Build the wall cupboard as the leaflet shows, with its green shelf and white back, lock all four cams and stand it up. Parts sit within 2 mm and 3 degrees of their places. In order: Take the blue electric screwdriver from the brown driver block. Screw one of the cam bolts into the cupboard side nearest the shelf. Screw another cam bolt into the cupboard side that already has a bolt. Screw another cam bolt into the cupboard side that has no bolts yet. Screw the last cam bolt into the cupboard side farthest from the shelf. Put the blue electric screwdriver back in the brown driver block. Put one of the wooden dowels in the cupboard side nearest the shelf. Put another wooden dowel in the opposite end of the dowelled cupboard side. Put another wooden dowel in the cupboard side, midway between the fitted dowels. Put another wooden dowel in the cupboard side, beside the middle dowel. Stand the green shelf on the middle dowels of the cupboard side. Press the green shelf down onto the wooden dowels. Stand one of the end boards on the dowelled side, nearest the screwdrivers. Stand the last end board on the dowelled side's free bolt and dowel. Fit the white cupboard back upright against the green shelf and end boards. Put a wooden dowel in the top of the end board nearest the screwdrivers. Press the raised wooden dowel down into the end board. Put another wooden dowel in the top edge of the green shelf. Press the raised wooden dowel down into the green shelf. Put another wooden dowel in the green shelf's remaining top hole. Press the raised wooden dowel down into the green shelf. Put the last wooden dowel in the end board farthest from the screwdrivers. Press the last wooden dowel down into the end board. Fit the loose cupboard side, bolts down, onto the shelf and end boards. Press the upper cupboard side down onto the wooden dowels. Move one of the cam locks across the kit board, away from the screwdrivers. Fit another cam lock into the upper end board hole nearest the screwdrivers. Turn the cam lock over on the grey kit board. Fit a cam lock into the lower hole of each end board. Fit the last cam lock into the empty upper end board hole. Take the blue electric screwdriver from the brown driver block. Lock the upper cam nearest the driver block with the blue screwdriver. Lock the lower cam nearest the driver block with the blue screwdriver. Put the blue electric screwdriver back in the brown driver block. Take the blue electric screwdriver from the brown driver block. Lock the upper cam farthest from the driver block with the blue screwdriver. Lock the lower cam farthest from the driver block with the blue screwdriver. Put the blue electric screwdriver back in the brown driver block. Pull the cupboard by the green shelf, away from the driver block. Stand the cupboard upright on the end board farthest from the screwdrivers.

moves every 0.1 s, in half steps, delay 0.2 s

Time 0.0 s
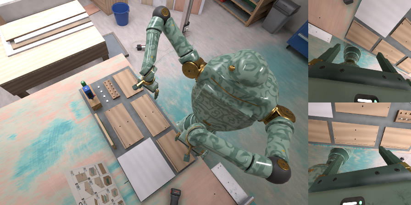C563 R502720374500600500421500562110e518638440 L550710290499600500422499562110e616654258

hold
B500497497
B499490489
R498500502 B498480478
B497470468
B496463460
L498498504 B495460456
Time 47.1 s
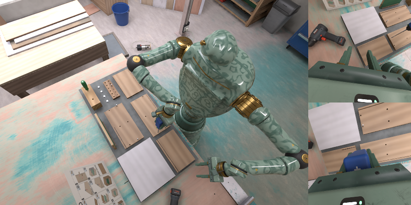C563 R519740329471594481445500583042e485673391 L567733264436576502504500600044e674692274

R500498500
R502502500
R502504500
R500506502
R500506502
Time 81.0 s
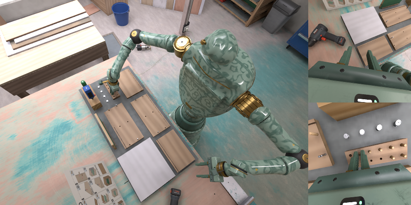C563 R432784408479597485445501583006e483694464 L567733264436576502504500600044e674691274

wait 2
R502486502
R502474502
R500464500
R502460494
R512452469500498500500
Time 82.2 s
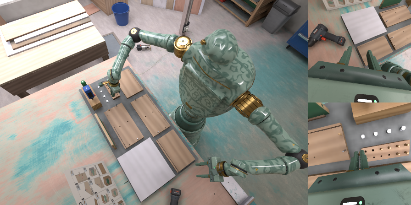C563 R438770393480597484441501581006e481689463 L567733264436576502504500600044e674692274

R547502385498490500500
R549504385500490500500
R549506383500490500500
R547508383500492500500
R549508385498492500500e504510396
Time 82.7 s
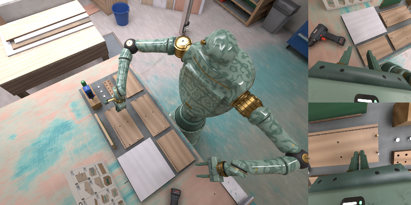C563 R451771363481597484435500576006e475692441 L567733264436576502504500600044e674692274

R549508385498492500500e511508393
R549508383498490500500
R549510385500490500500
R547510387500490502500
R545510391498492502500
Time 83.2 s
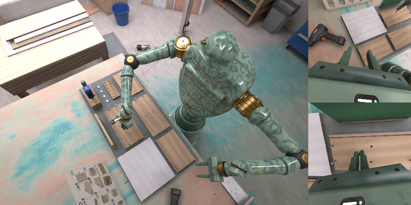C563 R463774332483597482429501571006e477695413 L567733264436577502504500600044e674692274

R535508414498494500500
R525506442498496500500
R510502471
hold
hold
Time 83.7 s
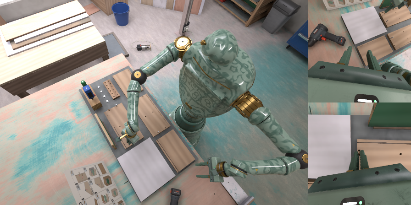C563 R473776310484597481425501567006e488700390 L567733264436576502504500600044e674692274

R500500502500498500500
hold
hold
hold
R498504502
R498512502
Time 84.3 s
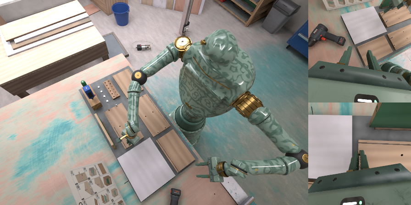C563 R473776309484597481425501566006e489701389 L567733264436576502504500600044e674692274

R500518500
R502522500
R502518500
R502514500
R500508500
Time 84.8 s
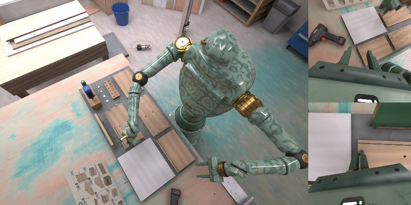C563 R472781309485597481425501566006e490703388 L567733264436576502504500600044e674692274

R500504502
hold
hold
R500502500
hold
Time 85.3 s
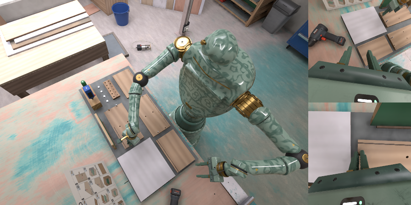C563 R473782309484597481425501566006e491704388 L567733264436576502504500600044e674692274

hold
hold
R500504500
R498508500
R500512500
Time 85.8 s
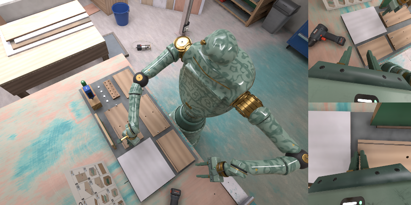C563 R472782309484597481425501566006e491704388 L567733264436576502504500600044e674692274

R500514500
R500510500
hold
hold
R500500500500500500515
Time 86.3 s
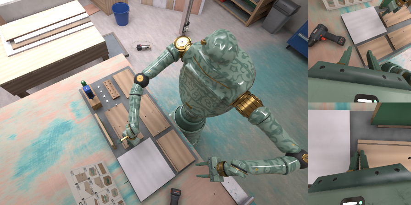C563 R472784309484597481425501566006e492706387 L567733264436576502504500600044e674692274

R500494502500500500514
R500492502
R500490502
R500474500e492480500
R498454504e481466509
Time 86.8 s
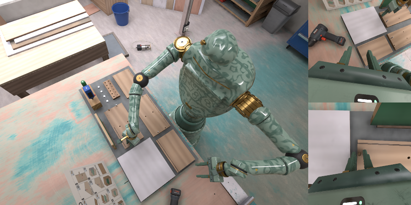C563 R472784309484597481425501566020e491705388 L567733264436576502504500600044e674692274

R488444529500502500500
R476452560502504500500
R463470588500506500500
R456490605500508500500
R453502613500508498500
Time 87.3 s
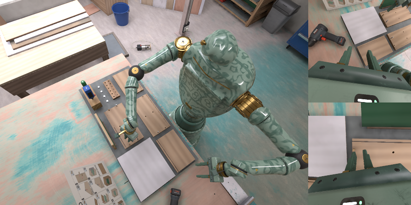C563 R469773317483597481426500567020e484698395 L567733264435576502504500600044e674692274

R453504613502508498500
R453504613502508500500
R453504613502508500500e486486595
R453504615500508500500
R455502613500508500500
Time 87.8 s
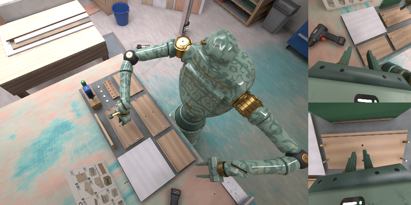C563 R457773346482597482431500572020e476695421 L567733264435576502504500600044e674692274

R453502613500508500500
R453502611502508500500
R453502611502508500500
R455502609500508500500
R453502611500510500500
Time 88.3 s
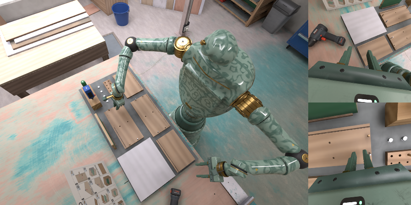C563 R445773375480597484436500577020e476693446 L567733264435576502504500600044e674692274

R455502611500508500500
R455502611500508500500e521486555
R456500603500508500500
R465500582500506500500
R477502557500504500500
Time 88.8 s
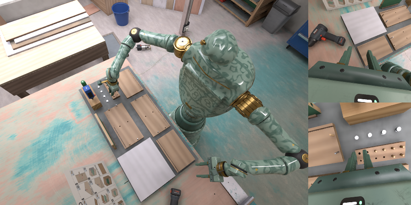C563 R432774404479597485442500582020e482691464 L567733264436576502504500600044e674692274

R488500529
R496498508
hold
hold
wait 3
R500508500
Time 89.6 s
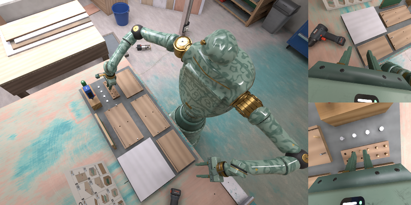C563 R428774414479597485444501583020e485690470 L567733264436576502504500600044e674692274

R500518500
R500530500502500500500
R502536500
R502532500
R500524500
R500514500
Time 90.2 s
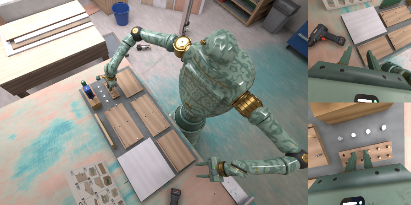C563 R428780414479597486444500583020e484692467 L567733264436576502504500600044e674692274

R500510502
hold
hold
hold
R500498500500502500480
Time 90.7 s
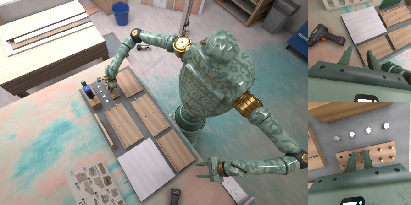C563 R428784414479597486445500583020e484693466 L567733264436576502504500600044e674692274

hold
hold
hold
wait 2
R502488500
R502474500
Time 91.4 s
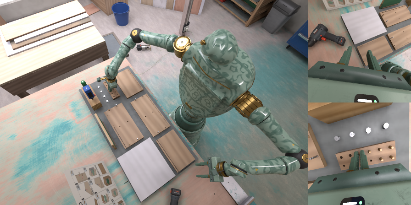C563 R428784414479597486445500584006e484693466 L567733264436576502504500600044e674692274

R500464500
R502460494
R508456465
R516458435
R524476404
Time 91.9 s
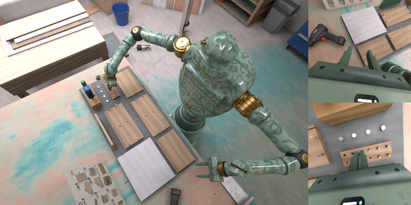C563 R428777413479597486445500584006e484691468 L567733264436576502504500600044e674692274

R531496386e472504434
R535506380e471506422
R537508382e475508417
R539508385e481512417
R541508385e485512413
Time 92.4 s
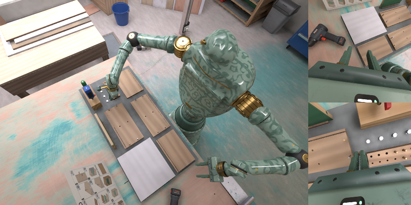C563 R435773386479597486445500584006e479691455 L567733264436577502504500600044e674691274

R541508389e491512412
R541508391e497512410
R542506395e502512410
R542506403e507512413
R535504424
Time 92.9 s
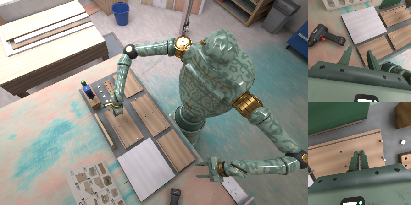C563 R446775357479597486445500584006e475694432 L567733264436576502504500600044e674692274

R525502450
R513500477
hold
R500500500
hold
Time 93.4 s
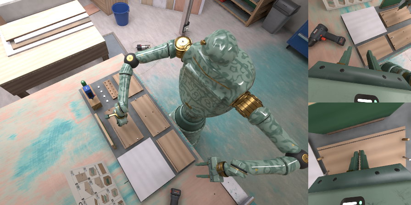C563 R453776342479597486445500584006e477696416 L567733264436576502504500600044e674692274

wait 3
R500504500
R500512500
R502520500
R502522500
R502520500
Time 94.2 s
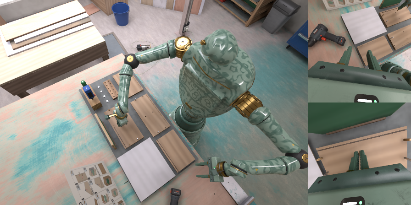C563 R453778342479597486445500584006e477697416 L567733264436576502504500600044e674692274

R500512500
R500508502
hold
R500504500
hold
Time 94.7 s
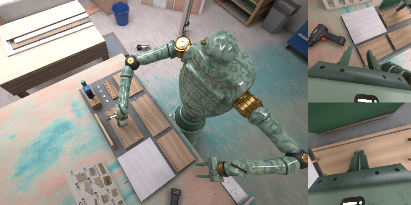C563 R453782342479597486445500584006e478700415 L567733264436576502504500600044e674692274

hold
R500500500
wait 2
R500506500
R500510500
R498514500
R498516500
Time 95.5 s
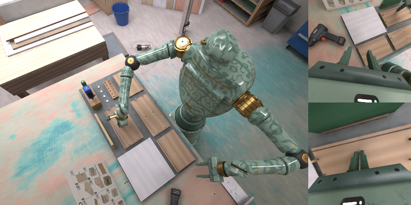C563 R453782342479597486445500584006e478700415 L567733264436576502504500600044e674692274

hold
hold
hold
R500500500500500500514
R500494500
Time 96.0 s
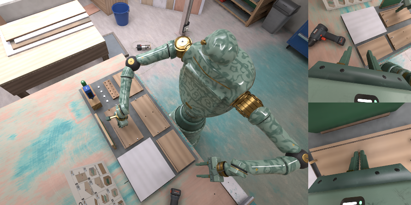C563 R453784342479597486445500584006e478701415 L567733264436576502504500600044e674692274

R500492500
R500490500
R500474500
R498454506
R488446535
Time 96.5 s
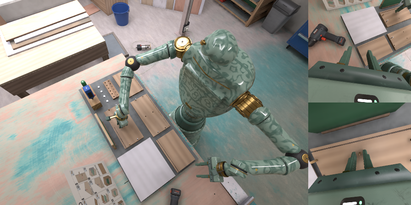C563 R453783342479597486445500584020e478701415 L567733264436576502504500600044e674692274

R476452570
R464472600e488472591
R457492615
R455502623
R456502625
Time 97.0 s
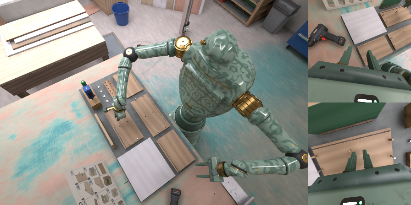C563 R448772354479597486445500584020e475694429 L567733264435576502504500600044e674692274

R454504627
R455504623
R453502623
R455502623
R457504623
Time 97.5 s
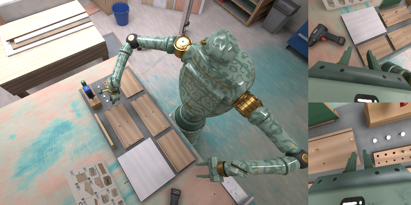C563 R436773387479597486445500584020e478692454 L567733264435576502504500600044e674692274

R457502617e523488551
R466502592
R478500561
R490500529
R497500510
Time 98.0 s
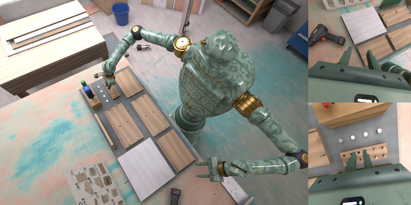C563 R425774417479597486445500584020e485690469 L567733264436576502504500600044e674692274

R500500500500498500500
hold
hold
hold
hold
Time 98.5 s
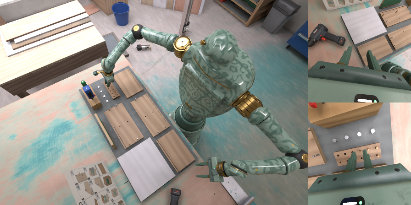C563 R424774420479597486444500583020e486690471 L567733264436576502504500600044e674692274

R502508500
R502518500
R500530500
R500536500
R502532500
R502524500
R500514500
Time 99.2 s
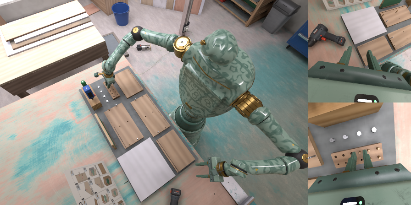C563 R424780420479597486444500583020e485692469 L567733264436576502504500600044e674692274

R500508500
R500504500
hold
hold
R500498500500502502480
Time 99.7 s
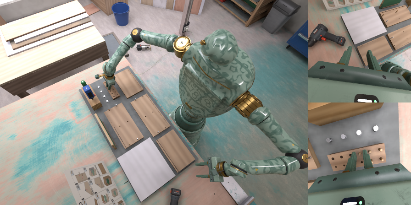C563 R424784420479597486444500583020e484694467 L567733264436576502504500600044e674692274

hold
R502500502500500500500
R502500502
hold
hold
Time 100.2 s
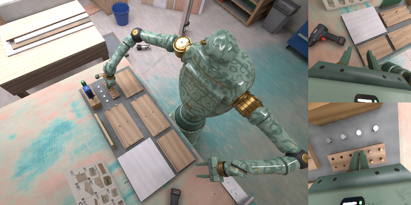C563 R424784420478597486445500583006e484694467 L567733264436576502504500600044e674692274

R500486500
R500474500
R500464500
R504460496
R522456473
R541458443
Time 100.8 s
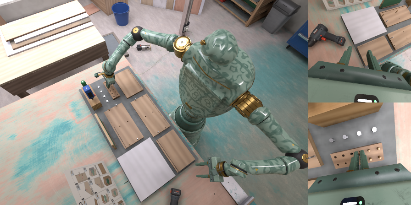C563 R424778420478597486445500583006e485692469 L567733264436576502504500600044e674692274

R559474418
R568496404e484498471
R572508397e475502451
R572508393
R570508396
